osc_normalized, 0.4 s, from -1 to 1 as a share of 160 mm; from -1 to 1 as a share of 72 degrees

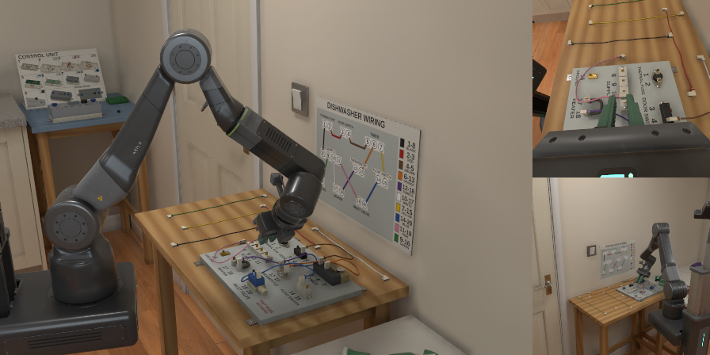R 492 20 82, -19 66 -72, 96 28 0, 17. Base. Camera 215 -1306 723, 19 92 -34, 98 -21 -1

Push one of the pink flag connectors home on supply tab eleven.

[0.005, -0.001, -0.082, 0.000, 0.000, 0.000, 1.00, 0.000, 0.000, 0.000]
